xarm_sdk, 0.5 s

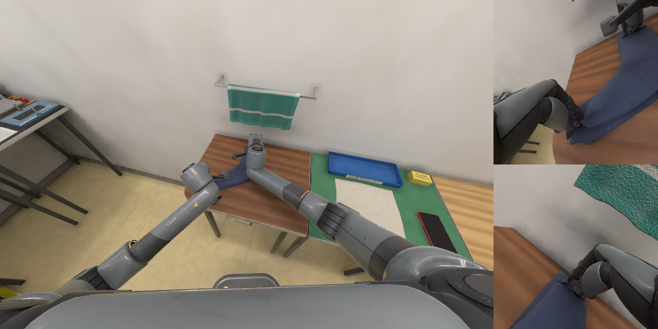R 726 -47 836, 45 -1 -89, 88 -12 45, 0, tips 16 37 124, 24 51 125, 6 50 126, -13 47 121. L 519 158 842, 2 2 -100, -96 -27 -3, 0, tips 13 -41 123, 23 -47 124, 6 -52 126, -13 -48 120. Base. Head -2 52. Camera 127 -1 1442, 62 -2 -78, -3 -100 0
right.set_servo_cartesian([725.7, -47.2, 836.1, 153.3, -2.9, 83.4])
right.set_gripper_position(0)
right.move_thumb(15.9, 37.1, 124.1)
right.move_index(23.8, 50.8, 125.0)
right.move_middle(5.6, 50.3, 126.1)
right.move_ring(-12.6, 47.4, 120.9)
left.set_servo_cartesian([518.6, 158.0, 842.4, -178.4, 0.6, -74.4])
left.set_gripper_position(0)
left.move_thumb(12.7, -40.7, 123.4)
left.move_index(23.5, -47.2, 123.8)
left.move_middle(5.6, -52.3, 125.9)
left.move_ring(-12.6, -47.5, 120.5)
base.move(0.0, 0.0, 0.0)
head.move(-1.6, 51.5)

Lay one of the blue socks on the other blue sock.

right.set_servo_cartesian([716.7, -41.4, 824.2, 160.0, -3.0, 83.1])
right.move_thumb(17.4, 35.8, 122.1)
right.move_index(24.3, 58.0, 124.6)
right.move_middle(5.6, 60.5, 125.0)
right.move_ring(-14.1, 63.8, 121.5)
left.set_servo_cartesian([512.3, 167.6, 821.6, -178.2, 0.7, -74.3])
left.move_thumb(17.6, -35.5, 121.6)
left.move_index(24.9, -61.1, 124.4)
left.move_middle(5.6, -63.2, 124.2)
left.move_ring(-14.2, -64.5, 121.6)
